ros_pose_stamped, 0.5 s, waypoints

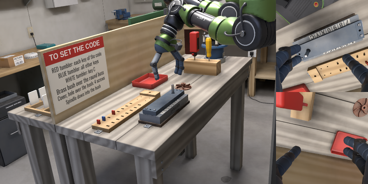R 380 -449 233, 0 0 -100, 5 100 0, 81, tips 0 -50 146, 12 49 146, -12 49 147. L 355 26 162, 0 -1 -100, 76 65 0, 79, tips 0 48 146, 12 -48 147, -12 -47 147. Base. Camera 197 1098 490, 24 -91 -34, -97 -22 -10
right_pose: {position: {x: 0.3796, y: -0.4494, z: 0.2325}, orientation: {x: 0.027, y: 1.000, z: 0.001, w: 0.000}}
right_gripper: {position: 0.0814}
right_thumb: {thumb_x: 0.0000, thumb_y: -0.0498, thumb_z: 0.1458}
right_index: {index_x: 0.0115, index_y: 0.0486, index_z: 0.1465}
right_middle: {middle_x: -0.0115, middle_y: 0.0486, middle_z: 0.1466}
left_pose: {position: {x: 0.3550, y: 0.0265, z: 0.1622}, orientation: {x: 0.419, y: 0.908, z: -0.002, w: 0.003}}
left_gripper: {position: 0.0787}
left_thumb: {thumb_x: 0.0000, thumb_y: 0.0484, thumb_z: 0.1457}
left_index: {index_x: 0.0115, index_y: -0.0478, index_z: 0.1469}
left_middle: {middle_x: -0.0115, middle_y: -0.0470, middle_z: 0.1468}
base: {forward: 0.0000, left: 0.0000, turn_left: 0.000}

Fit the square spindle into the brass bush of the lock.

right_pose: {position: {x: 0.3798, y: -0.4491, z: 0.2326}, orientation: {x: 0.027, y: 1.000, z: 0.001, w: 0.000}}
right_gripper: {position: 0.0816}
right_index: {index_x: 0.0115, index_y: 0.0483, index_z: 0.1462}
right_middle: {middle_x: -0.0115, middle_y: 0.0485, middle_z: 0.1464}
left_pose: {position: {x: 0.3723, y: 0.1170, z: 0.2211}, orientation: {x: 0.301, y: 0.954, z: 0.000, w: 0.001}}
left_gripper: {position: 0.0791}
left_thumb: {thumb_x: 0.0000, thumb_y: 0.0485, thumb_z: 0.1457}
left_index: {index_x: 0.0115, index_y: -0.0474, index_z: 0.1469}
left_middle: {middle_x: -0.0115, middle_y: -0.0468, middle_z: 0.1469}
